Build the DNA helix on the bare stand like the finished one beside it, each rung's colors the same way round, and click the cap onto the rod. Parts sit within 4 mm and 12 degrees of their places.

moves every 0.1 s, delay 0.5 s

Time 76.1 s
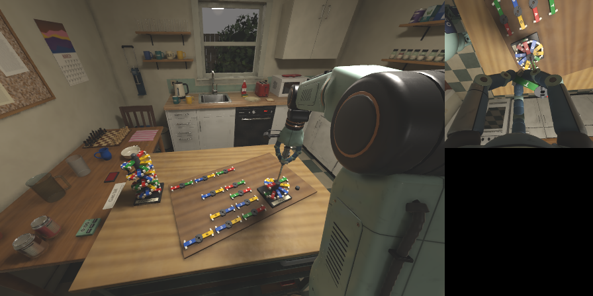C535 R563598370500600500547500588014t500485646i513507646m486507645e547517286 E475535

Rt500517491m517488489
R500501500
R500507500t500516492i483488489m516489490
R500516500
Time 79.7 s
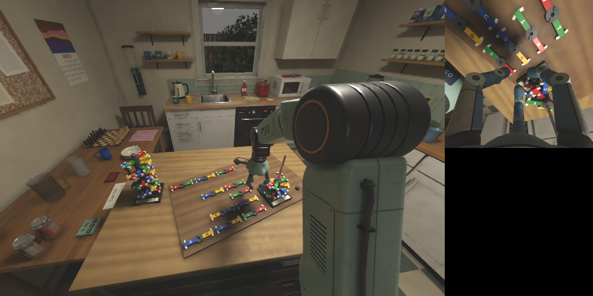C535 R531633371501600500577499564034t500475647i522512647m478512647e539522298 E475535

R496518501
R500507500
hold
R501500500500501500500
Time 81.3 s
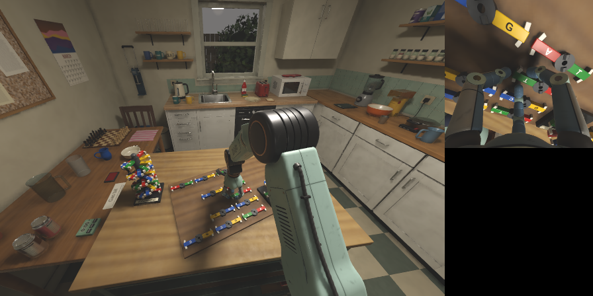C535 R513662376500600500590500543027t500479647i518511647m481511647e529537316 E475535

R500495500t500520488i474485480m527485480
R500487499t500519488i474486480m526486480
R500470499t500518489i475486481m525486482
R500453500
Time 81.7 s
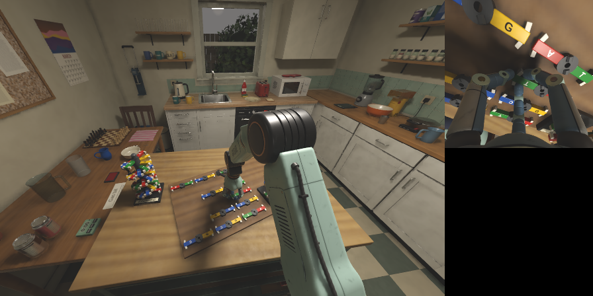C535 R513663376500600500590500543018t500483646i514508646m484509646e529537317 E475535

R500443500
R502438499i475487482
R509436498500495500500
R518437497500489500500
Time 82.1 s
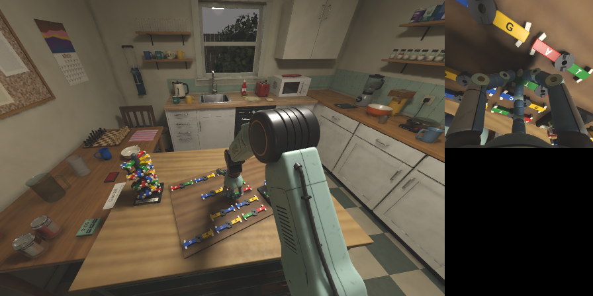C535 R513656375500600500590500543013t500485644i512507644m487507644e530534313 E475535

R533439495499479499500
R547441493499471499500
R555446493499466499500
R558452492499463499500
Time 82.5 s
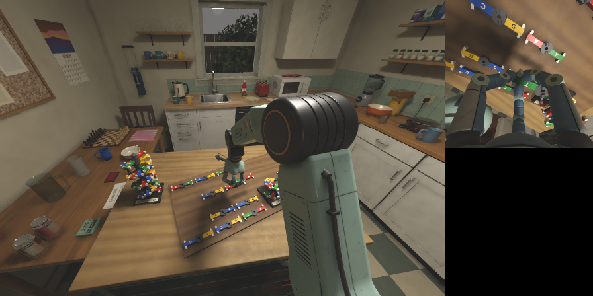C535 R515630375500600501589500546013t500485644i512507644m486507644e534525301 E475535

R562463492499461499500
R564477492499460499500
R562490493499461499500
R556498494499464499500
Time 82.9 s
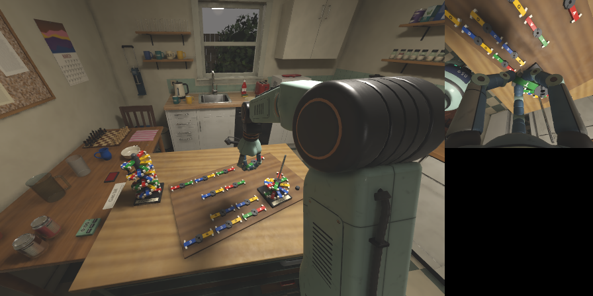C535 R533604373500600501565500576013t500485644i512507644m486507644e541518289 E475535

R539501496500475499500t500517490i474487481m526487481
R522501497500486499500
R508501499
R502501500
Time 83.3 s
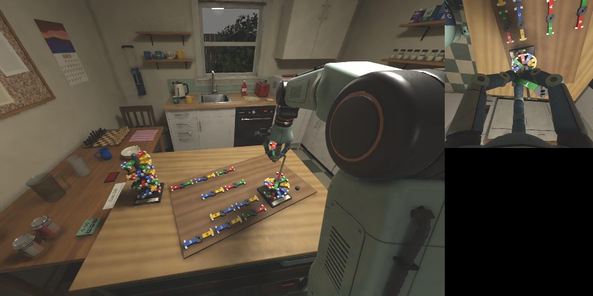C535 R559593370499600500512500599013t500485644i512507644m486507644e546516284 E475535

hold
hold
hold
R501502501
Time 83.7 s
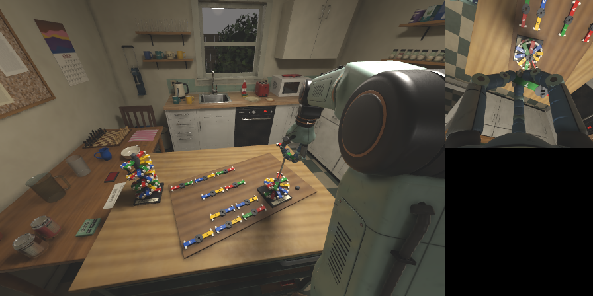C535 R571593368500600500487500599013t500485644i512507644m487508644e549516284 E475535

R501505501
R500509500
R500512500
R500513500
R500510500
R500505500
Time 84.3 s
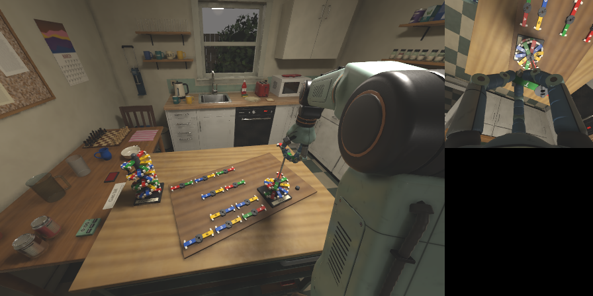C535 R571593369500600500487500599013t500485644i512507644m487508644e549516285 E475535

R500502500
R500501500
hold
hold
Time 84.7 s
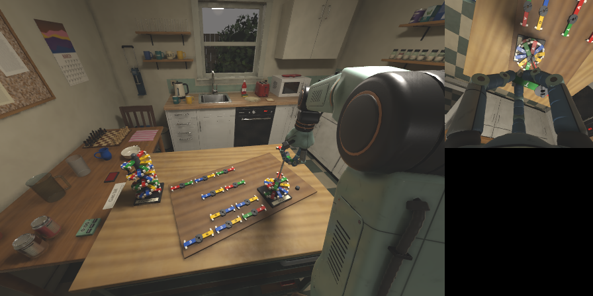C535 R571598369500600500488500599013t500485644i512507644m487508644e549517286 E475535

R500506500
R500514500t500517491i474488481m526488481
R500531501
R500547501
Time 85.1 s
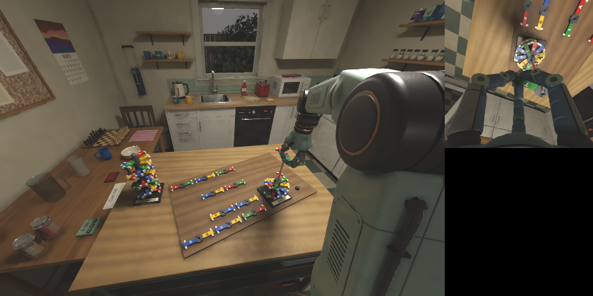C535 R571599368500600500488500599013t500485644i512507644m487508644e549517286 E475535

R500556501
R500557501
R500547501
R500536501
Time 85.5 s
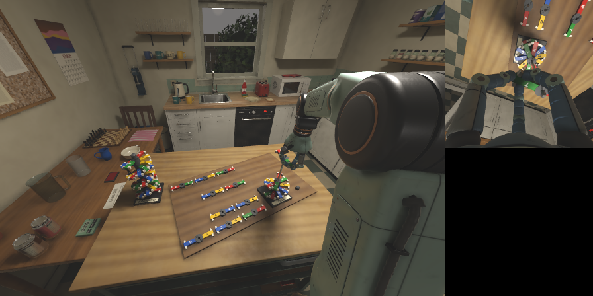C535 R571606369500600500488500599013t500485644i512507644m487508644e549517288 E475535

R500520500
R500509501t500513493i479491487m520491487
R500503501t500505498i492497497m507497497
R500501501t500499500i501500500m499500500
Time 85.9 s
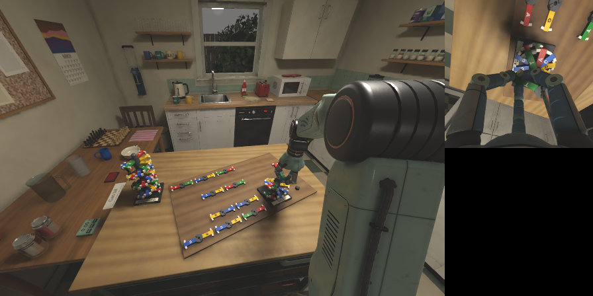C535 R571629368500600500488500599013t500485644i512506644m487507644e551521296 E475535

R500499500t500497500i502502500m498502500
R500498500t500497500i503502500m497502500
R500498500
Rt500499500i501501500
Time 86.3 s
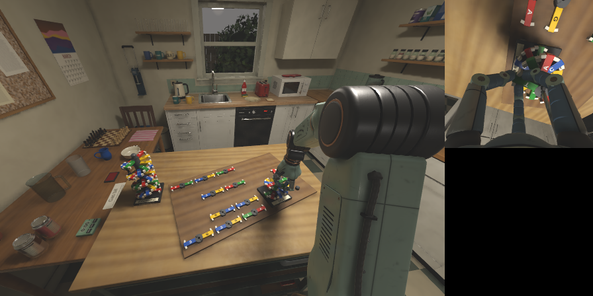C535 R571635369500600500488500599014t500484645i513506644m486507644e552523299 E475535

Rt500498501i503502501m498501501
Rt500496501i504503501m497502501
R500499500t500496501i504503501m497502501
R500495500t500497501i503502501m497502501
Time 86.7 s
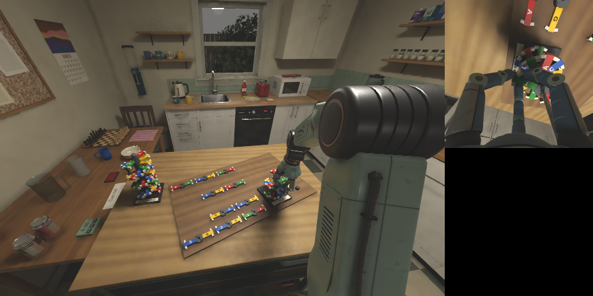C535 R571635368500600500488500599021t500481645i516508645m483509644e552522298 E475535

R500490500t500498501i502502501
R499485498500499500500m499501501
R496483495500498500500t500499500m499501501
R486488486500492500500
R472496480499485500500
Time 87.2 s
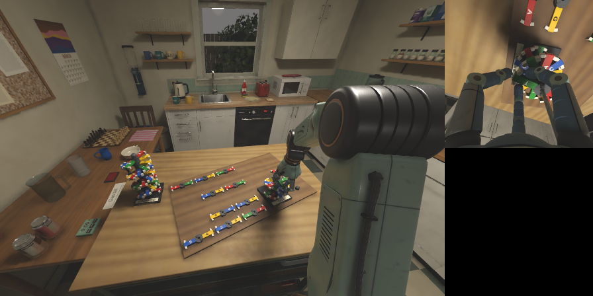C535 R571634368500600500488500599029t500477646i520511646m480511645e552522298 E475535

R456499485499477500500
R445500495500471500500
R442500504500469500500
R444501510499468501500
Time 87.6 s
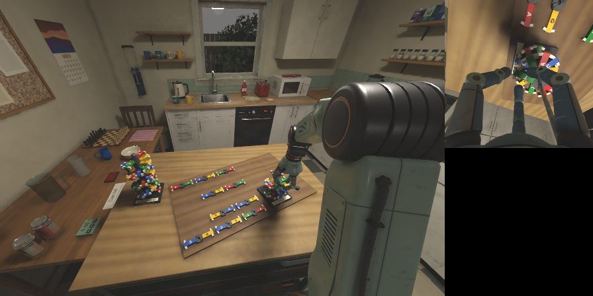C535 R570628367500600501485499599033t500475647i521512646m478512646e550519292 E475535

R454500523499468501500
R465500538500468501500
R476500551500469501500
R483500558500468500500
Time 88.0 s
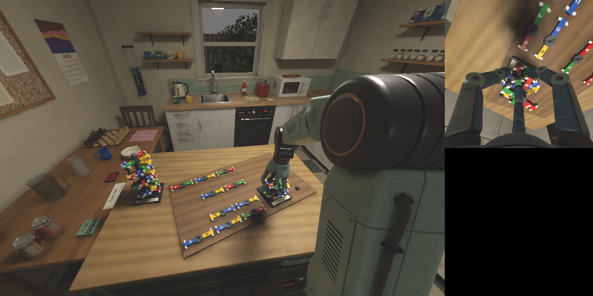C535 R550627362501600501450500587034t500475646i521512646m478513647e544518288 E475535

R485500561500468500500
R485502561500468500500
R486508561501468501500
R486516562501468501500
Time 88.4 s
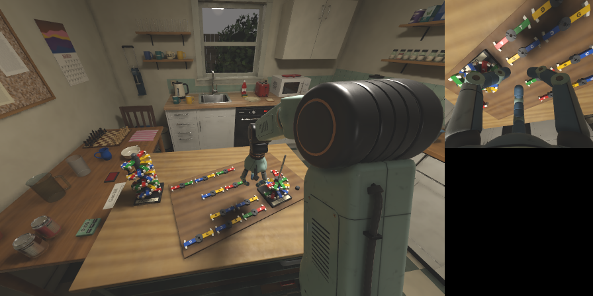C535 R532627374501600500416500554034t500475646i521512646m478513647e539524300 E475535

R486531560501470500500
R487545555501473500500
R490551543501478500500
R494549529501485500500
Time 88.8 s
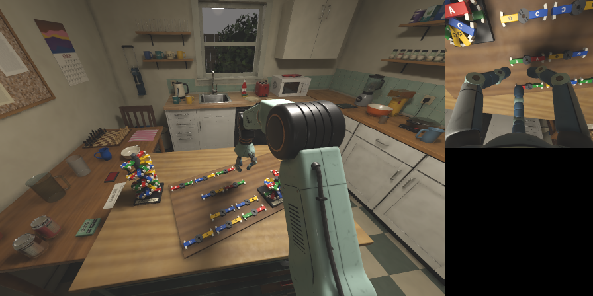C535 R524628399501600499400501509034t500475646i521512646m478513647e535539320 E475535

R498536515501493500500
R500520506501498500500
R500507502
hold
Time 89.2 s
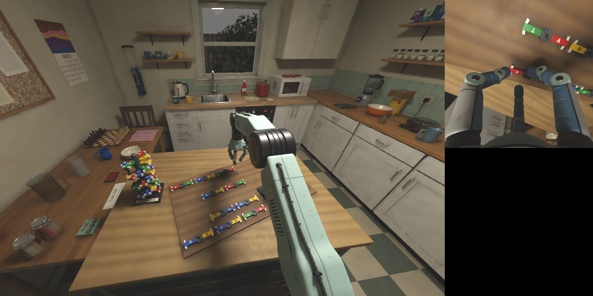C535 R518643423500600499406500466034t500475646i521512646m478513647e532569340 E475535

hold
R501503500
R500506500
R500511500
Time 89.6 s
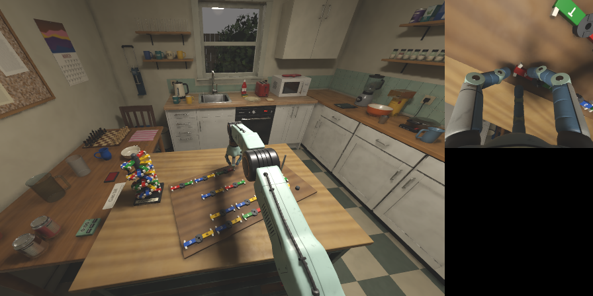C535 R517656429501600499410500457034t500475646i521512646m478513647e531581344 E475535

R500515500t500506500i495497500m505497500
R500513500t500504499i498498499m503498499
R500509500501500501500t500510496i487492494m513492494
Rt500504500i496498500m504498500
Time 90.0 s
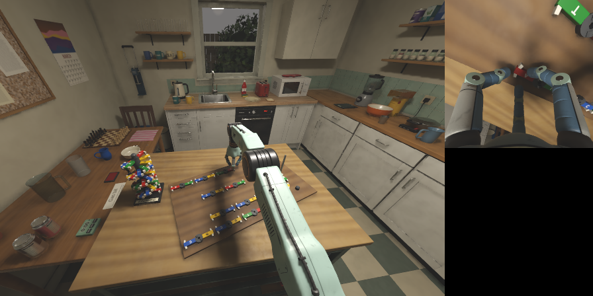C535 R517657429501600500410500457034t500475646i521512646m478513647e531581344 E475535

hold
Rt500502499i496498498m504498498
Rt500511494i484491490m517491490
R500496500t500520488i475485481m526485481
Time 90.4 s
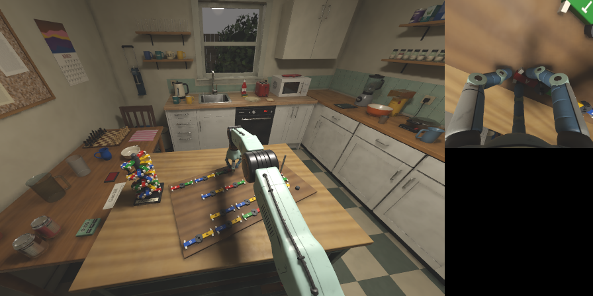C535 R517662429500600500410500457026t500480646i518510646m482511646e531582344 E475535

R500489500i475486482
R501472499500501500500
R503456497500502500500
R511446488500507500500
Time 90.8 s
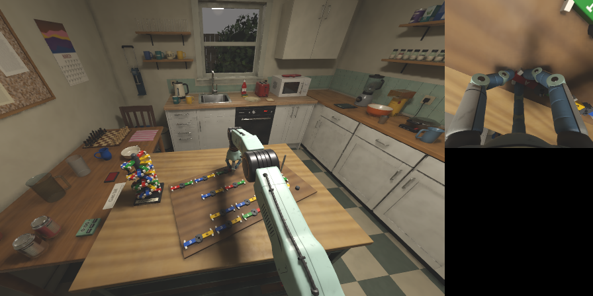C535 R517663429500600501410500457017t500483645i514508645m485508645e531581344 E475535

R521442479499513500500i476488483
R530443470499518500500
R537445465500521500500
R540447462500523500500
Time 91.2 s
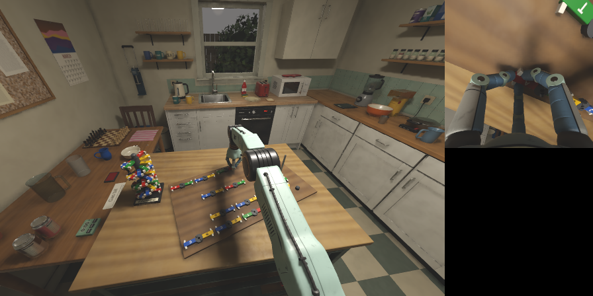C535 R517654429500600501409500458014t500485644i513507644m487507644e532576343 E475535

R540448461499524500500
R539449462499524500500
R540449462499524500500
R542454460499525500500
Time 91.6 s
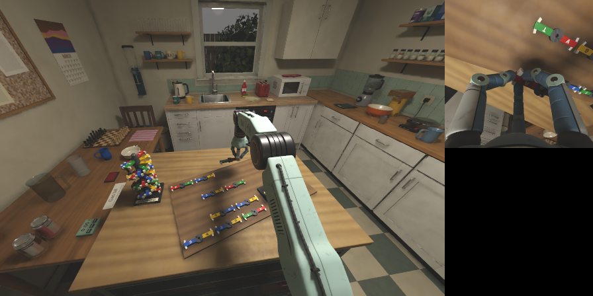C535 R527630419500600501403500478014t500485644i513507644m487507644e538551330 E475535

R545460458499526500500
R546475457499527500500
R545489457499527500500
R542497460499526500500
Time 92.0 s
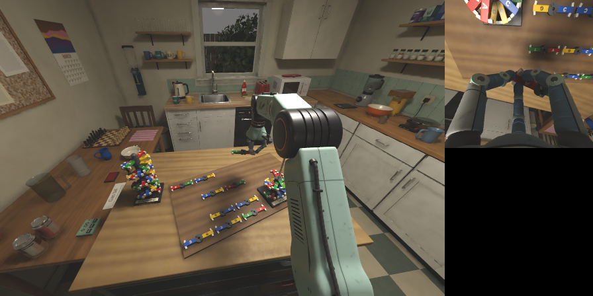C535 R544608403500600501401499513014t500485644i513507644m487507644e545532313 E475535

R538500465499523499500
R526501477499515499500
R514500488499508500500
hold
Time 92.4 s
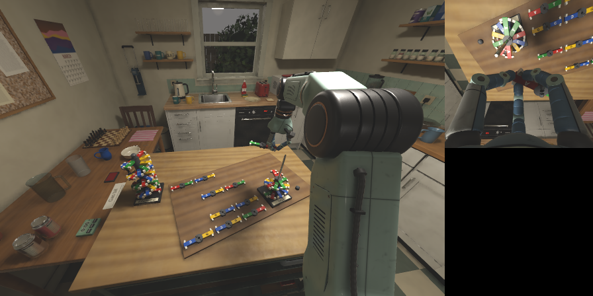C535 R564594385499600501413499549014t500485644i513507644m487507644e550521297 E475535

R501500499
hold
hold
R501501500
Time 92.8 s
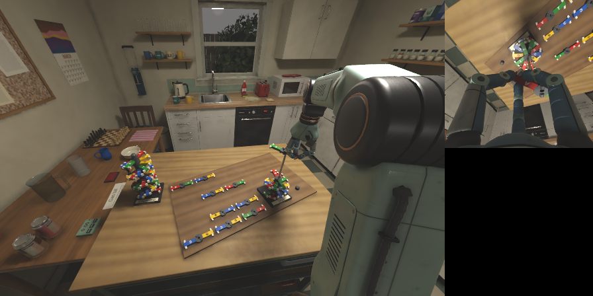C535 R577593373500600501430499572014t500485644i513507644m487507644e551518289 E475535

R501502501
R501504501500499500500
R500508501
R500511500
R500512500
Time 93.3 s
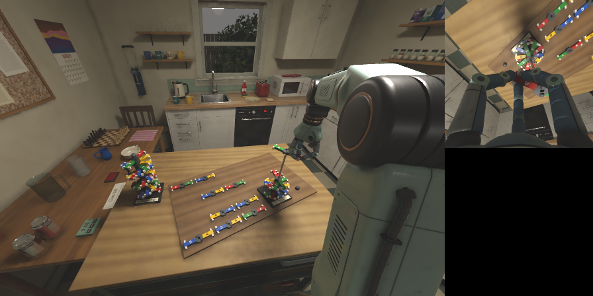C535 R578593372500600500431500573014t500485644i513507644m487507644e552518289 E475535

R500509500
R500505500
R500502500m525488482
R500501500
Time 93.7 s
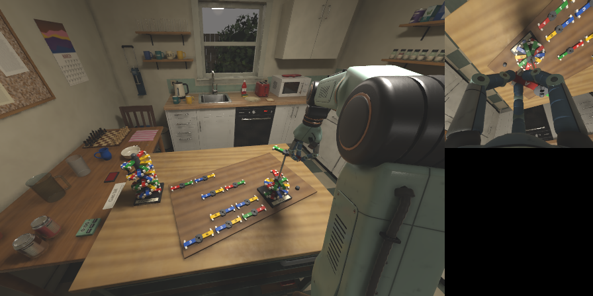C535 R578596372500600500431500572014t500485644i513507644m487507644e552518290 E475535

hold
hold
R500505500
R500513500
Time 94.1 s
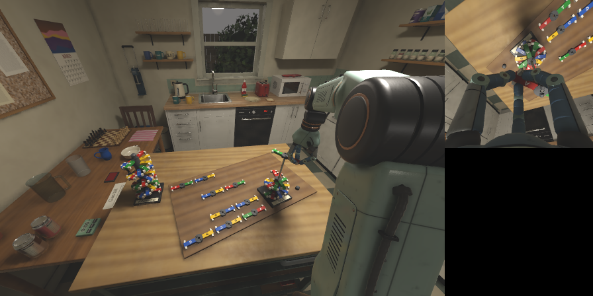C535 R578599372500600500431500572014t500485644i513507644m487507644e552519290 E475535

R500528500
R500543501
R500553501
R500553500
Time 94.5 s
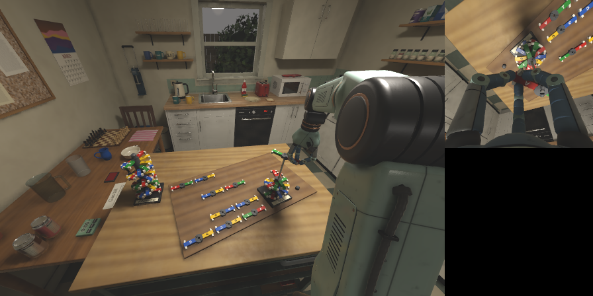C535 R578599372500600500431500572014t500485644i513507644m487507644e552519290 E475535

R500543500
R500530500
R500518500
R500508500t500513493i481490489m519490488
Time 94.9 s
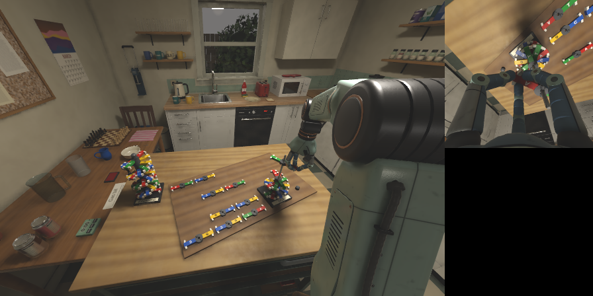C535 R578613372500600500431500572014t500485644i513507644m487507644e553521295 E475535

R500504500t500505498i493497497m507496497
Rt500499500i501500500m499500500
R500499500t500497500i502501500m497502500
R500497500t500497500i503502500m497502500
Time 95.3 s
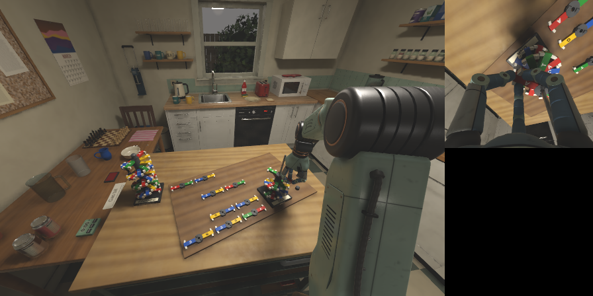C535 R578630372500600500431500572014t500485644i513507644m487507644e555524300 E475535

hold
Rt500499500
Rt500498501i502502501m498502501
Rt500496501i503502501m497502501
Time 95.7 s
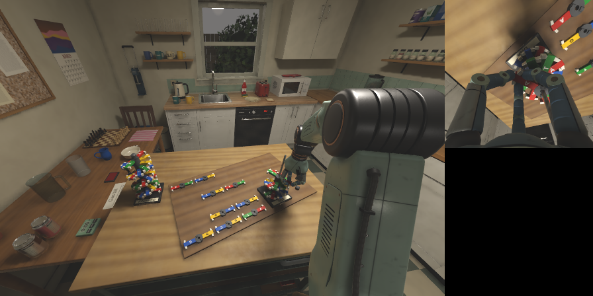C535 R579632372500600500431500572017t500483645i514507645m486508645e555524301 E475535

R500499500t500496501i504503501m496502501
R500495500t500496501i503502501m497502501
R500490500
R500485498i501501501
R500483495500499500500
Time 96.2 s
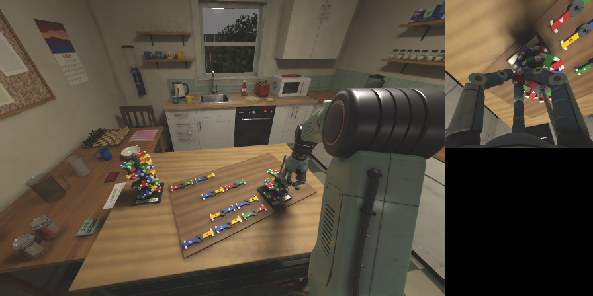C535 R579631372500600500431500572024t500480645i517510645m483510645e555524300 E475535

R496489484500496500500m499500500
R489496473500492500500
R472499469500488500500
R455500471500485500500
